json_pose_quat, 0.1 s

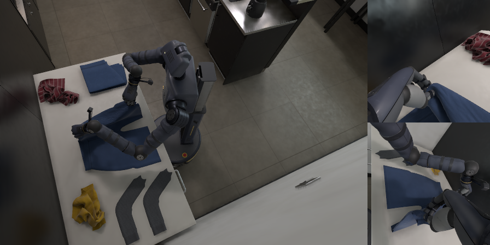R 326 34 1008, 0 0 -100, 45 89 0, 0, tips 16 44 122, 20 58 126, 5 56 125, -13 51 122, -27 53 109. L 651 174 931, 9 -28 -95, -99 -9 -7, 0, tips 19 -45 122, 21 -60 126, 4 -56 125, -13 -50 122, -28 -52 109. Base. Camera 206 744 2252, -14 -40 -90, -99 9 11
{"right": {"position": [0.326, 0.034, 1.008], "rotation": [0.002, 0.231, 0.973, 0.001], "gripper": 0.000, "thumb": [0.016, 0.044, 0.122], "index": [0.020, 0.058, 0.126], "middle": [0.005, 0.056, 0.125], "ring": [-0.013, 0.051, 0.122], "little": [-0.027, 0.053, 0.109]}, "left": {"position": [0.651, 0.174, 0.931], "rotation": [0.073, 0.726, -0.671, 0.132], "gripper": 0.000, "thumb": [0.019, -0.045, 0.122], "index": [0.021, -0.060, 0.126], "middle": [0.004, -0.056, 0.125], "ring": [-0.013, -0.050, 0.122], "little": [-0.028, -0.052, 0.109]}, "base": [0.000, 0.000, 0.000]}

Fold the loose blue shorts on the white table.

{"right": {"position": [0.323, 0.047, 1.015], "rotation": [0.001, 0.231, 0.973, 0.002], "thumb": [0.021, 0.078, 0.101], "index": [0.020, 0.033, 0.114], "middle": [0.005, 0.045, 0.119], "ring": [-0.012, 0.052, 0.121]}, "left": {"position": [0.647, 0.184, 0.936], "rotation": [0.082, 0.721, -0.672, 0.146], "thumb": [0.021, -0.079, 0.101], "index": [0.019, -0.032, 0.113], "middle": [0.005, -0.044, 0.119], "ring": [-0.013, -0.051, 0.122]}}
